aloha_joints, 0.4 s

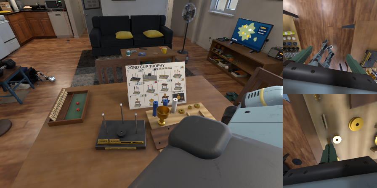R joints 68 110 -109 110 76 -37 -50, 119 -610 801, -5 -6 -100, 84 -54 -1, 2. L joints 140 62 -87 130 -57 104 -68, 298 260 1200, 0 1 -100, 64 -77 -1, 110. Torso joints 479. Base. Head -46 37. Camera 123 -63 1415, 56 -57 -60, -72 -70 0
[2.436, 1.087, -1.522, 2.277, -0.993, 1.817, -1.178, 1.00, 1.191, 1.920, -1.905, 1.923, 1.331, -0.645, -0.879, 0.02, 0.479, 0.000, 0.000, 0.000, -0.800, 0.641]

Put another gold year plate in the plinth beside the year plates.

[2.435, 1.086, -1.523, 2.277, -0.995, 1.815, -1.178, 1.00, 1.207, 1.909, -1.754, 2.117, 1.258, -0.825, -0.633, 0.00, 0.479, 0.000, 0.000, 0.000, -0.800, 0.641]
